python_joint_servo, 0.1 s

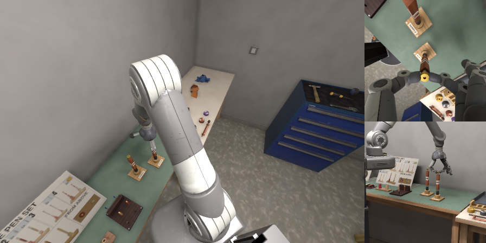R joints -8 32 -4 113 -7 40 -3, 553 43 1082, 0 0 -100, 100 -10 0, 14, tips 0 -21 158, 30 95 176, 0 16 159, -30 96 176. Torso joints 964. Base. Camera 10 119 1834, 60 -33 -73, -48 -88 0
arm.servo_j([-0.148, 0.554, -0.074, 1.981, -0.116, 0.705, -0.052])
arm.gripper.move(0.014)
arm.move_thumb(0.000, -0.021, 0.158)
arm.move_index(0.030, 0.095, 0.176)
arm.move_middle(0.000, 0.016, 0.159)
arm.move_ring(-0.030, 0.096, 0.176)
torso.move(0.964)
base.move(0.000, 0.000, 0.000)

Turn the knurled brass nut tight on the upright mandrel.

arm.servo_j([-0.244, 0.560, -0.189, 1.982, -0.013, 0.712, 0.312])
arm.gripper.move(0.000)
arm.move_thumb(0.000, -0.010, 0.152)
arm.move_middle(0.000, -0.001, 0.150)
arm.move_ring(-0.030, 0.095, 0.176)
